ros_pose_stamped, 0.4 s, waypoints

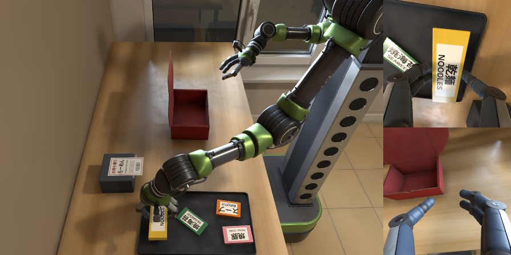R 344 -138 148, 72 2 -70, -6 -99 -9, 47, tips 0 -33 145, 12 32 146, -12 32 147. L 620 474 47, -2 0 -100, 100 -1 -2, 50, tips 0 34 145, 12 -34 146, -12 -34 147. Base. Camera 568 948 928, -6 -69 -72, -100 5 3
right_pose: {position: {x: 0.3443, y: -0.1383, z: 0.1484}, orientation: {x: -0.920, y: 0.044, z: -0.387, w: 0.029}}
right_gripper: {position: 0.0473}
right_thumb: {thumb_x: 0.0000, thumb_y: -0.0328, thumb_z: 0.1454}
right_index: {index_x: 0.0115, index_y: 0.0318, index_z: 0.1464}
right_middle: {middle_x: -0.0115, middle_y: 0.0315, middle_z: 0.1467}
left_pose: {position: {x: 0.6204, y: 0.4743, z: 0.0473}, orientation: {x: -0.712, y: -0.702, z: 0.007, w: 0.009}}
left_gripper: {position: 0.0504}
left_thumb: {thumb_x: 0.0000, thumb_y: 0.0338, thumb_z: 0.1454}
left_index: {index_x: 0.0115, index_y: -0.0336, index_z: 0.1464}
left_middle: {middle_x: -0.0115, middle_y: -0.0336, middle_z: 0.1467}
base: {forward: 0.0000, left: 0.0000, turn_left: 0.000}

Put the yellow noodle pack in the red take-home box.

right_pose: {position: {x: 0.3441, y: -0.1385, z: 0.1484}, orientation: {x: -0.920, y: 0.044, z: -0.387, w: 0.030}}
right_gripper: {position: 0.0468}
right_index: {index_x: 0.0115, index_y: 0.0320, index_z: 0.1464}
right_middle: {middle_x: -0.0115, middle_y: 0.0319, middle_z: 0.1467}
left_pose: {position: {x: 0.6099, y: 0.4815, z: 0.1188}, orientation: {x: -0.798, y: -0.592, z: -0.045, w: 0.097}}
left_gripper: {position: 0.0358}
left_thumb: {thumb_x: 0.0000, thumb_y: 0.0271, thumb_z: 0.1437}
left_index: {index_x: 0.0115, index_y: -0.0270, index_z: 0.1455}
left_middle: {middle_x: -0.0115, middle_y: -0.0269, middle_z: 0.1457}
base: {forward: -0.0001, left: 0.0000, turn_left: 0.000}
